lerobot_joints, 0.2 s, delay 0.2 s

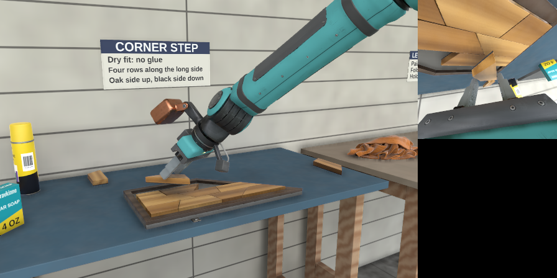R joints -39 -7 130 47 18 -52, 501 424 76, 38 60 -71, -80 60 8, 42. Camera -312 429 325, 97 -12 -20, -12 -99 -1
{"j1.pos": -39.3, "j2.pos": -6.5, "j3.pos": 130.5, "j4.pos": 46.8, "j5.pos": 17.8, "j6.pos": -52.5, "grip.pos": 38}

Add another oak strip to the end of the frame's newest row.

{"j1.pos": -25.5, "j2.pos": -4.2, "j3.pos": 129.6, "j4.pos": 66.1, "j5.pos": 42.0, "j6.pos": -93.9, "grip.pos": 27}
